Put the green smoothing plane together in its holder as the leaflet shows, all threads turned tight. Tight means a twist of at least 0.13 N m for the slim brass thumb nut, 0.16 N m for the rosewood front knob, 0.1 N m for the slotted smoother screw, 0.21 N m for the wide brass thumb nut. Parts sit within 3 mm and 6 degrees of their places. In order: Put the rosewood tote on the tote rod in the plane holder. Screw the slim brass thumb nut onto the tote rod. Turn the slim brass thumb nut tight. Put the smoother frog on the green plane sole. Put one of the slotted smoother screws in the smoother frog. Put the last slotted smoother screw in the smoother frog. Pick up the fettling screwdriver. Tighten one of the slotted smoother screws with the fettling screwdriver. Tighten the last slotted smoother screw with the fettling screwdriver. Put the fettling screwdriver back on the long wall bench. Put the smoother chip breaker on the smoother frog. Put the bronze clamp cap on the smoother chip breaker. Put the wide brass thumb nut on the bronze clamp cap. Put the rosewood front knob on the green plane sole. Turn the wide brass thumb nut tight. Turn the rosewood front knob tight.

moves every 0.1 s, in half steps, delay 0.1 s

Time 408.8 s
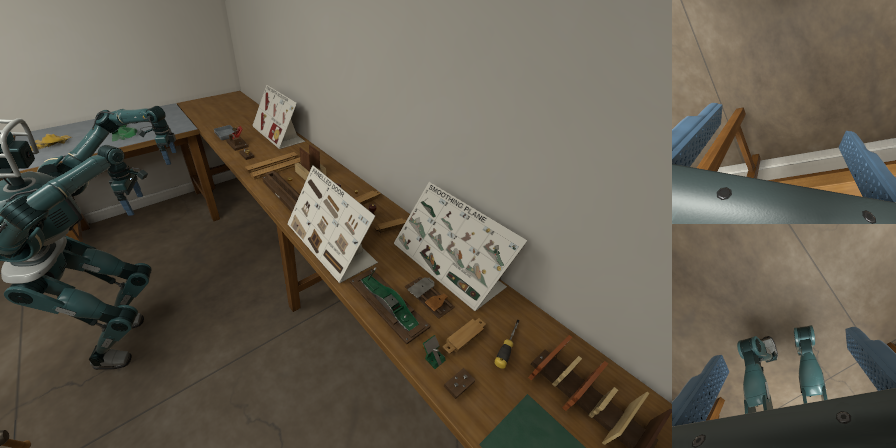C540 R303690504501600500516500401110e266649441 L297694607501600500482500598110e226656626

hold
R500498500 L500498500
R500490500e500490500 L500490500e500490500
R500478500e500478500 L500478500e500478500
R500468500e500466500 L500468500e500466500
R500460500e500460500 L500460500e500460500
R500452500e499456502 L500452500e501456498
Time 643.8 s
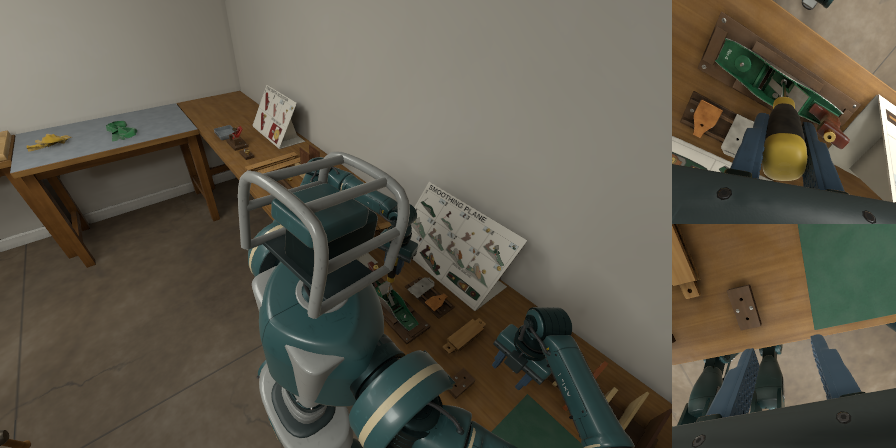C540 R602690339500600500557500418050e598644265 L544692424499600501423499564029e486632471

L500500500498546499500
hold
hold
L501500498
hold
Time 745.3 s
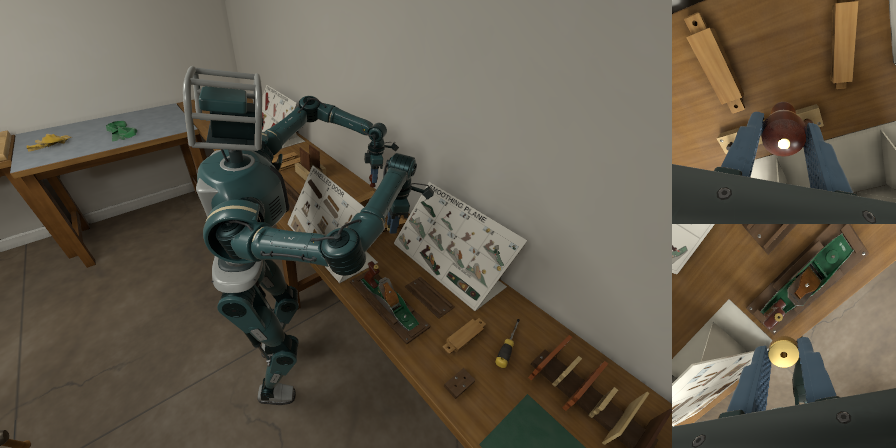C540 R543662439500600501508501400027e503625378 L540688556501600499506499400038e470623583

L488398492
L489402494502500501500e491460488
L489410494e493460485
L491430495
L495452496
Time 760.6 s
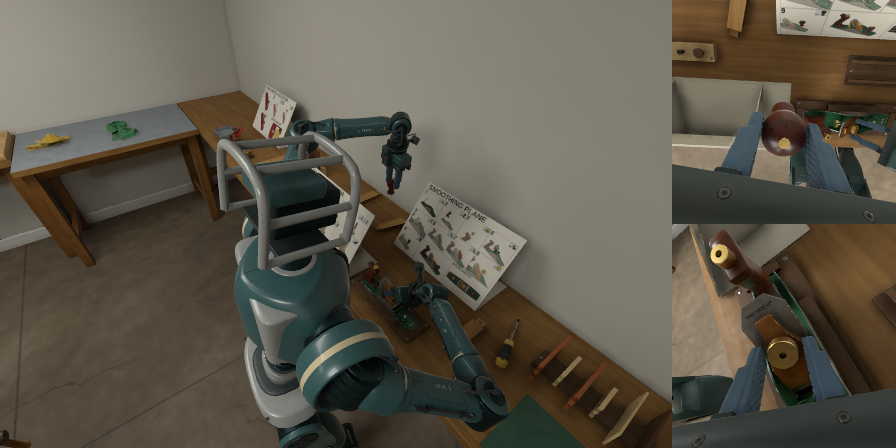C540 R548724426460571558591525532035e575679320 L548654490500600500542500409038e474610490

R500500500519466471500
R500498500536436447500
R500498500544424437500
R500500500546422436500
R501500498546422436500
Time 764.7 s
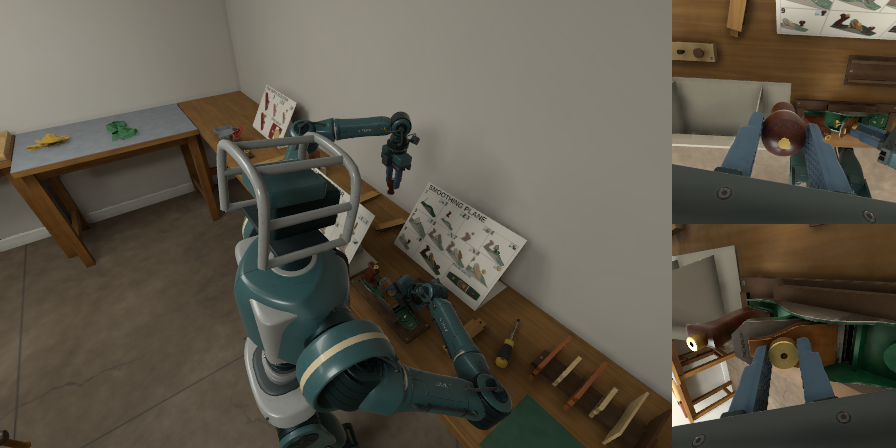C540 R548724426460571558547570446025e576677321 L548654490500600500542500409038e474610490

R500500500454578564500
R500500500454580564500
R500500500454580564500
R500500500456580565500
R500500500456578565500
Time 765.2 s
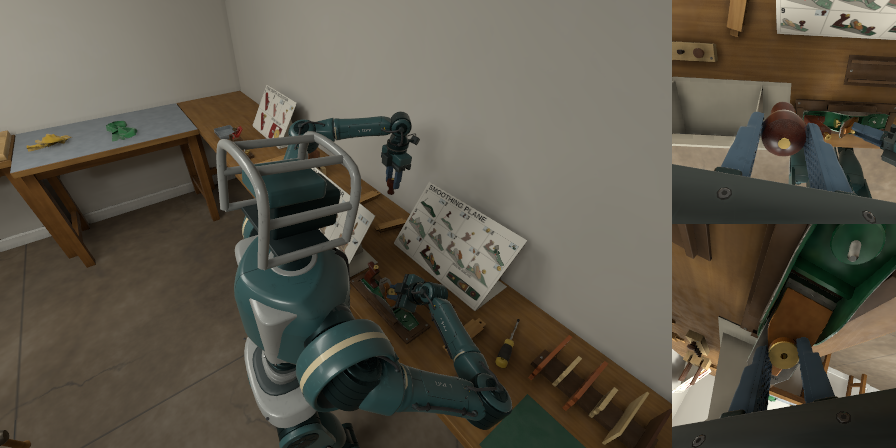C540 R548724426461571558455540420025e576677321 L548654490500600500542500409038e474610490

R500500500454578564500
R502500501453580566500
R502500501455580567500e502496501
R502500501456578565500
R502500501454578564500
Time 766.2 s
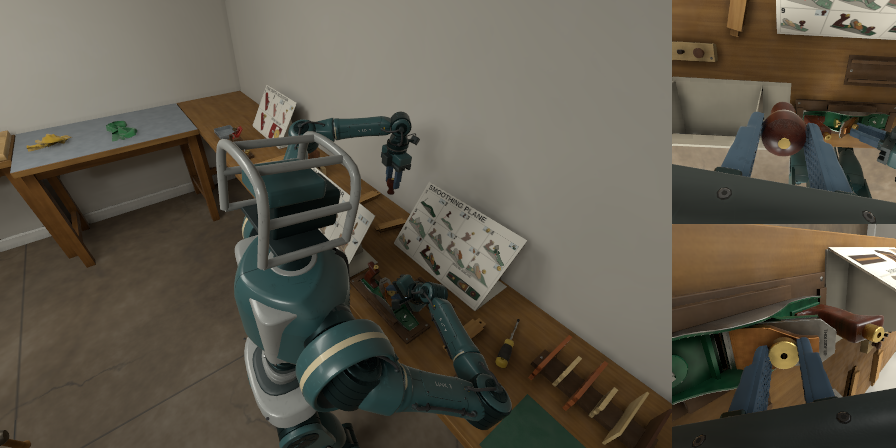C540 R548724426460571558455430556025e576677321 L548654490500600500542500409038e474610490

R502500501453580566500
R502500501456580565500
R502500501454578564500
R502500501454578564500
R502500501454580564500
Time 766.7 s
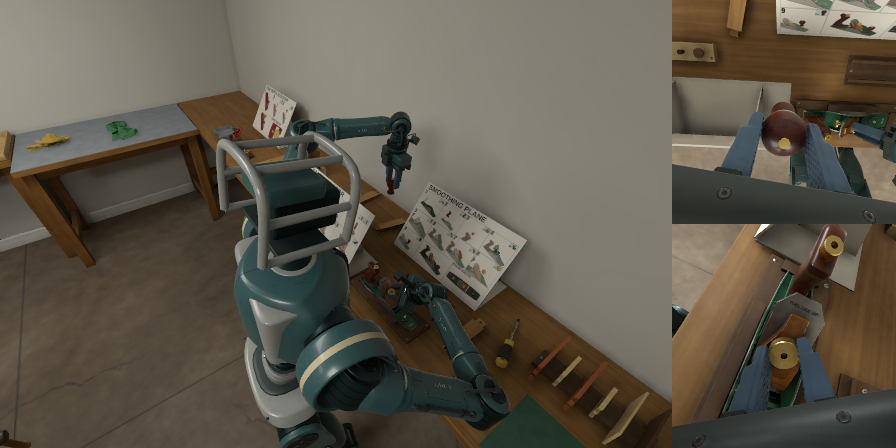C540 R548724426460571558548462579025e576678321 L548654490500600500542500409038e474610490

R502500501454580564500
R502500501457574561500
R502500501474546537500
hold
R502500501499502502500
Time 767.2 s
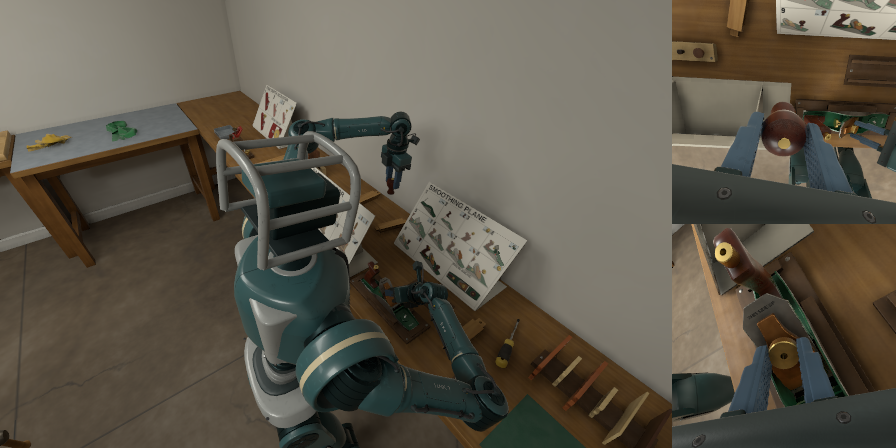C540 R548724426460571558591524533025e575679320 L548654490500600500542500409038e474610490

hold
R502500501500500500510
hold
hold
hold
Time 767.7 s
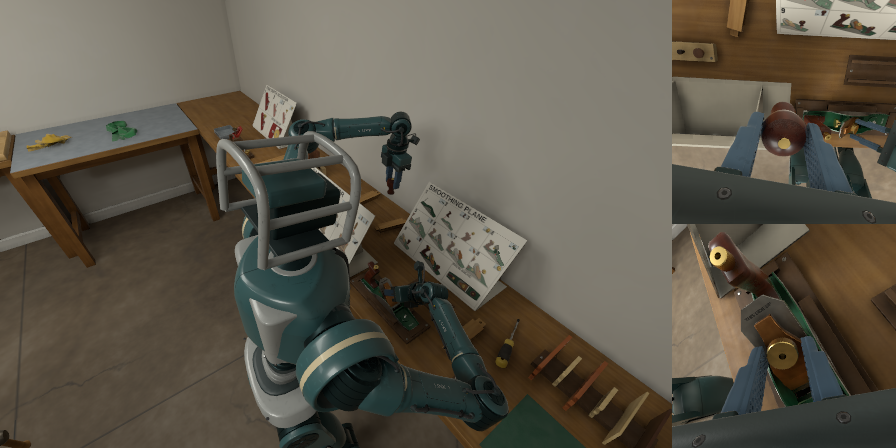C540 R548724426461571558592525532035e575679320 L548654490500600500542500409038e474610490

R498500499504494495500
R498500499520466473500
R499500497535438449500
R500500500544424437500
R500500500546422436500
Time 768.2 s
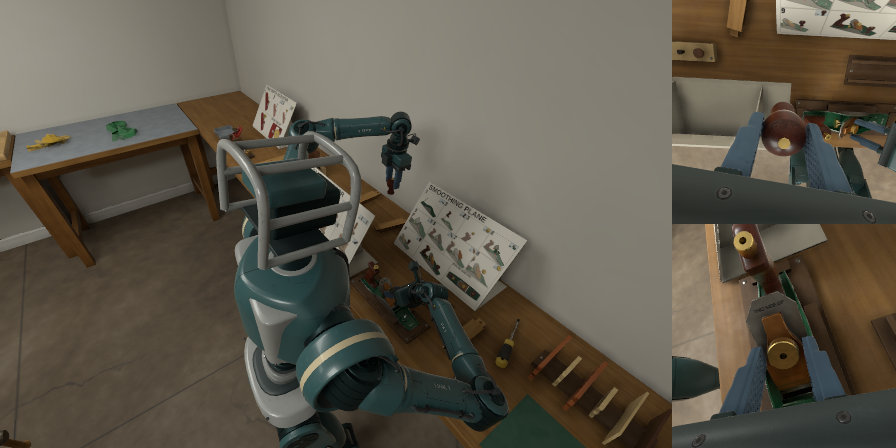C540 R548724426460571558583501555035e575679320 L548654490500600500542500409038e474610490

R500500500546422436500e504492501
R500500500546422436500
R500500500547420434500
R500502500545420433500
R500500500544422435500
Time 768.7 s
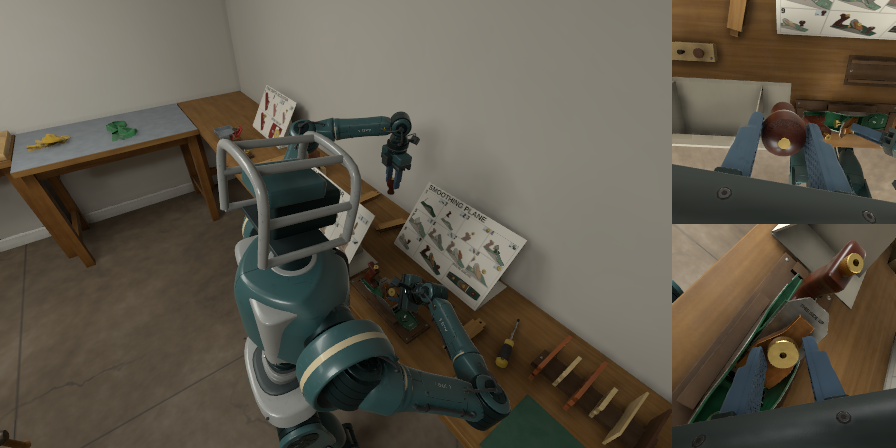C540 R548724426460571558497436577035e576678321 L548654490500600500542500409038e474610490

R500500500546422436500
R500500500546422436500
R500500500546422436500
R500500500546420436500
R500500500544420435500
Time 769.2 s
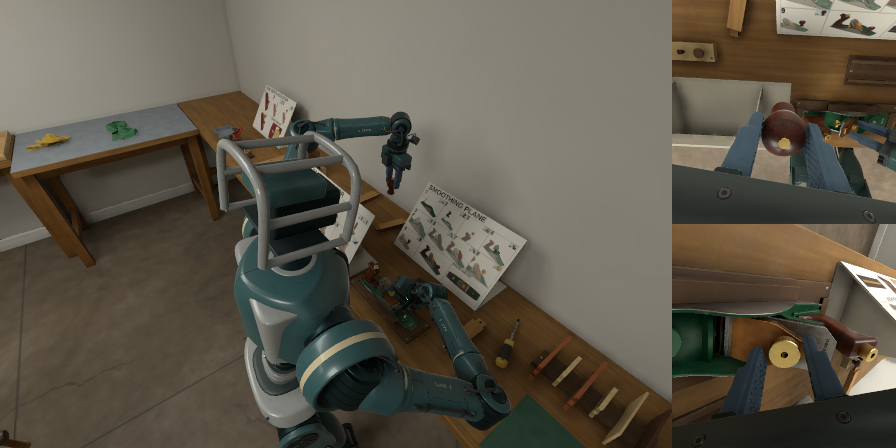C540 R548724426461571558424440522035e576678320 L548654490500600500542500409038e474610490

R500500500544422435500
R500500500546422436500e504494499
R500500500546422436500
R500500500546422436500
R500500500546420436500
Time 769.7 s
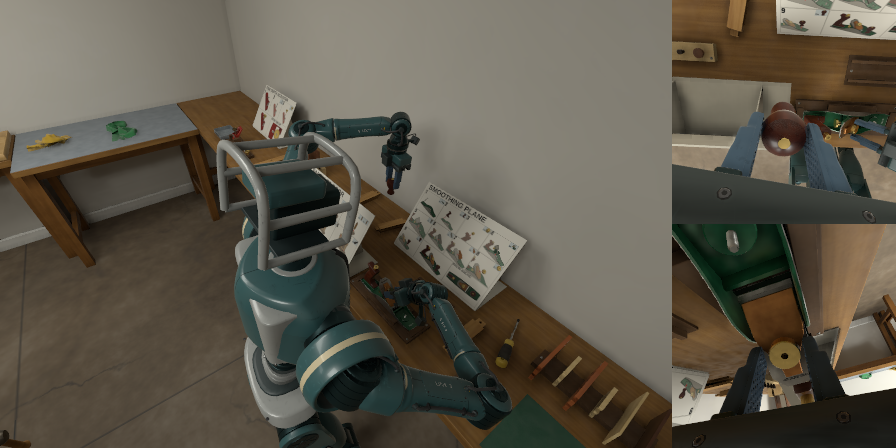C540 R548724426461571558418501443035e576677321 L548655490500600500542500409038e474611490

R500500500544420435500
R500500500544422435500
R500500500546422436500
R500500500546420436500
R500500500546420436500
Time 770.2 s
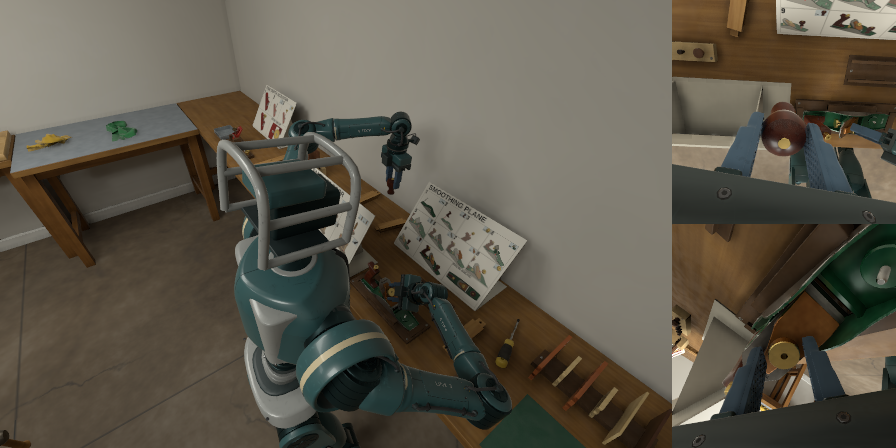C540 R548724426461571558496562422035e576677321 L548654490500600500542500409038e474611490

R500500500546422436500e504492501
R500500500542428441500
R500498500526454463500
R500500500509484486500
hold
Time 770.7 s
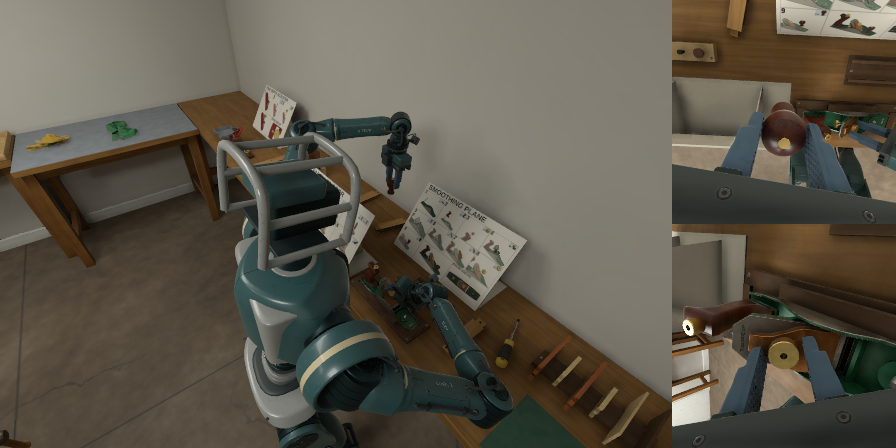C540 R548724426460571558571564470035e577676321 L548654490500600500542500409038e474611490

hold
R500500500500500500492
hold
R500500500500500500492
R500500500500500500492
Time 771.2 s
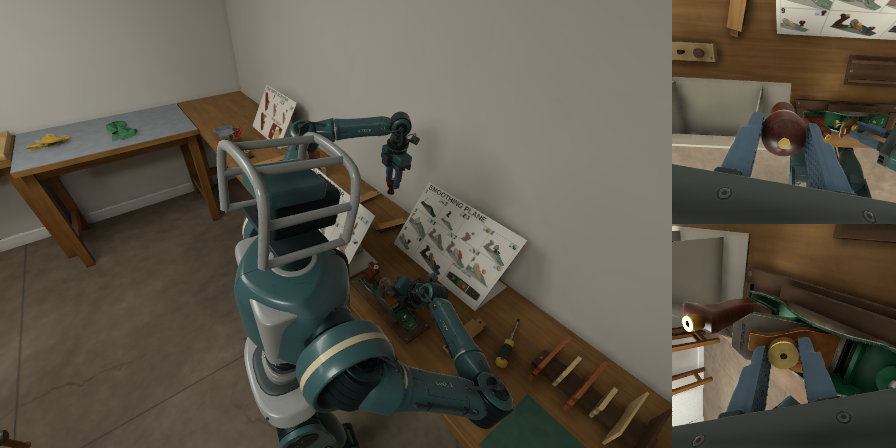C540 R548724426460571558571564470027e577676321 L548654490500600500542500409038e474611490

hold
hold
R500500500488518515492
R500500500471550540500
R500500500458572557500
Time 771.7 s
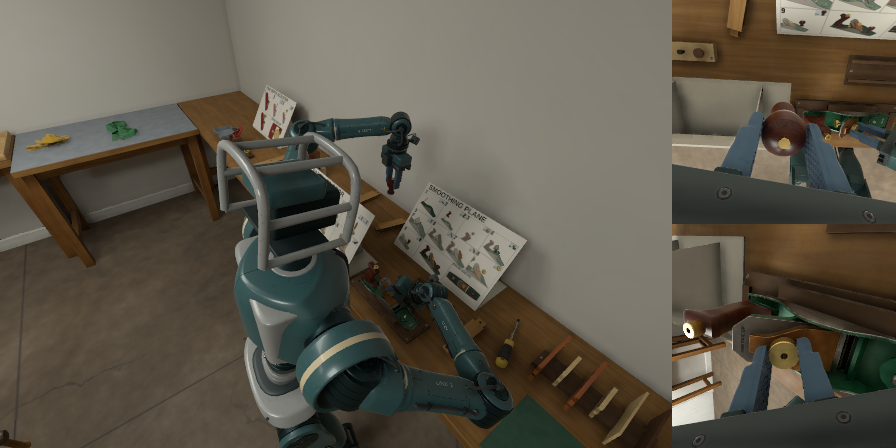C540 R548724426460571558554569452025e577676321 L548654490500600500542500409038e474611490

R500500500454578564500
R500500500454578564500
R500500500454578564500
R500500500454580564500
R500500500454580564500
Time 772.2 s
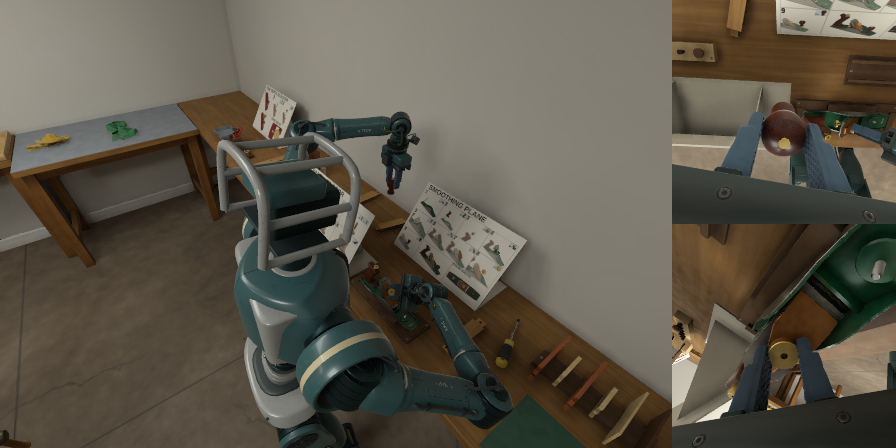C540 R548724426460571558472551419025e577677321 L548654490500600500542500409038e474611490

R500500500456578565500
R500500500456578565500
R502500501454578564500
R502500501454578564500
R502500501454580564500
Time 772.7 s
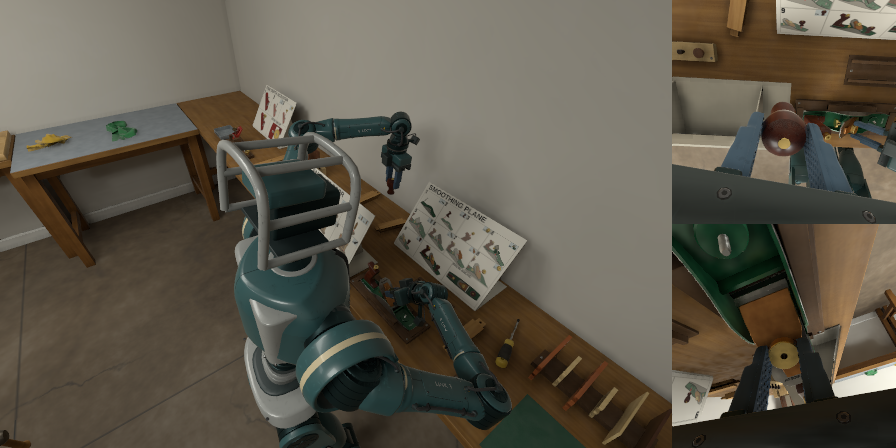C540 R548724426460571558410483460025e576677321 L548654490500600500542500409038e474611490

R502500501454580564500
R502500501454580564500
R502500501456578565500
R502500501456578565500
R502500501454580564500
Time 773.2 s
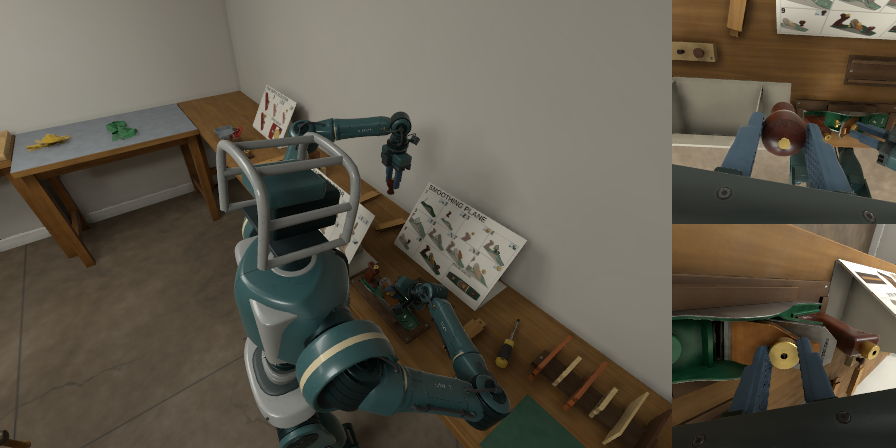C540 R548724426460571558439432542025e576678321 L548654490500600500542500409038e474611490

R502500501453580566500e502496501
R502500501456578565500
R502500501456578565500
R502500501454580564500
R502500501454580564500
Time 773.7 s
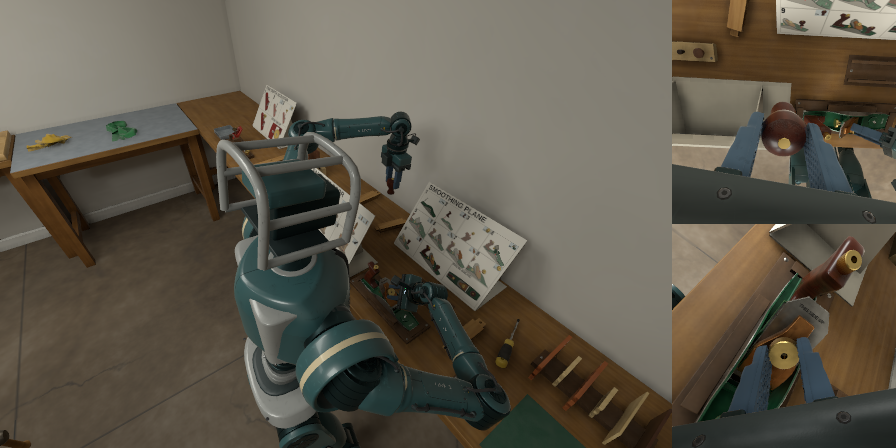C540 R548724426460571558530451581025e576678321 L548654490500600500542500409038e474611490

R502500501454578564500
R502500501456578565500
R502500501454580564500
R502500501465562551500
R502500501483530524500
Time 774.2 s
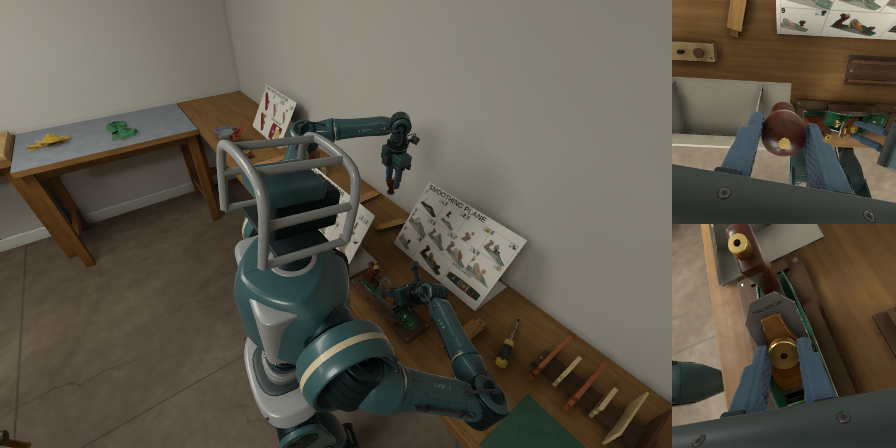C540 R548724426461571558590518540025e575679321 L548654490500600500542500409038e474611490

hold
R502500501500500500500
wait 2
R502500501500500500510
hold
R500500500
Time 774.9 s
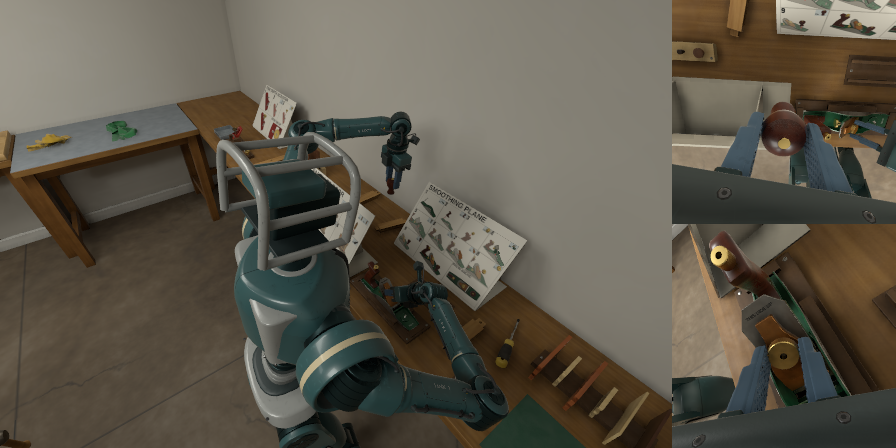C540 R548724427461571558592525532032e575679321 L548654490500600500542500409038e474611490

hold
R498500499512482485500
R500500500529450460500
R500500500540428442500
R500500500544422435500
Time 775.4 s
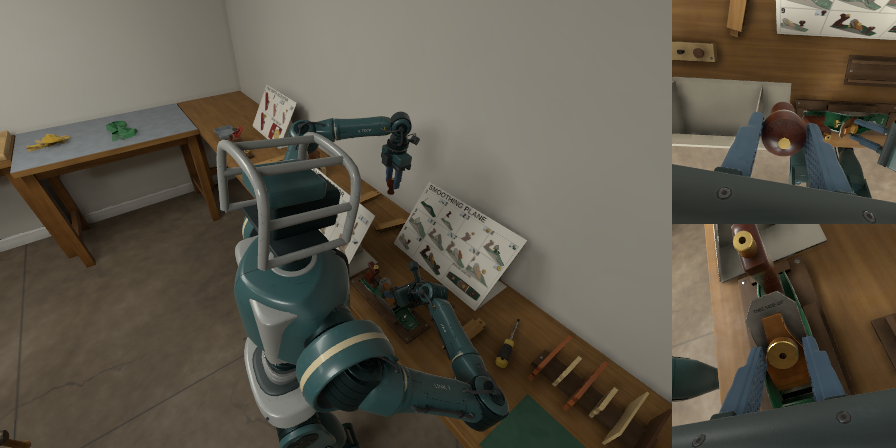C540 R548724427460571558579494562035e575679321 L548654490500600500542500409038e474611490

R500500500546422436500
R501500498546422436500
R500500500546420436500e504492501
R498500499546420436500
R500500500547422434500
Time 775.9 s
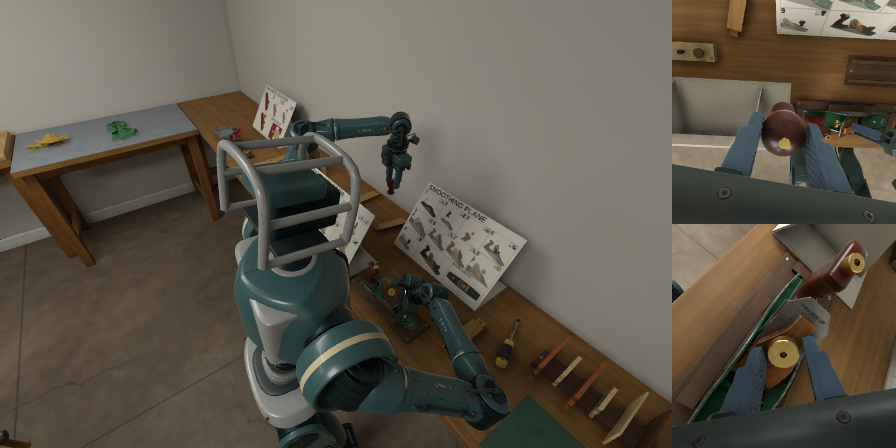C540 R548724426460571558507439579035e576678321 L548654490500600500542500409038e474611490

R500502500547422434500
R500500500544422435500
R500500500544422435500
R500500500546422436500
R500500500546420436500
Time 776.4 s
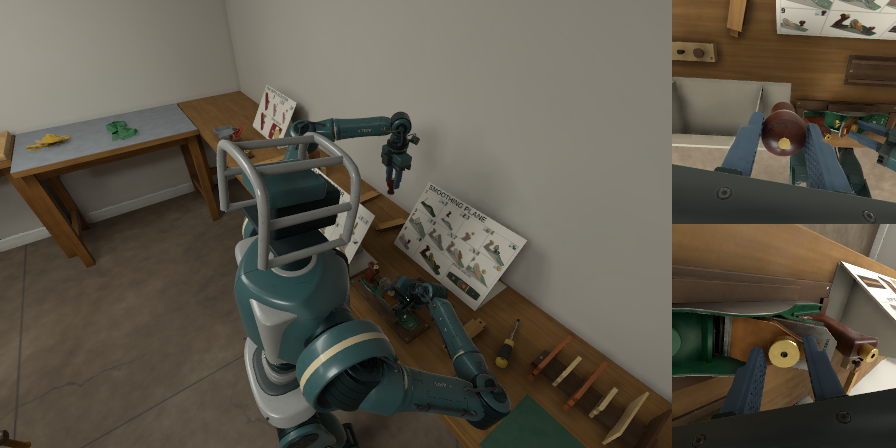C540 R548724426461571558419444514035e576678321 L548654490500600500542500409038e474611490

R500500500546420436500
R500500500546422436500e504492501
R500500500546422436500
R500500500544422435500
R500500500544422435500
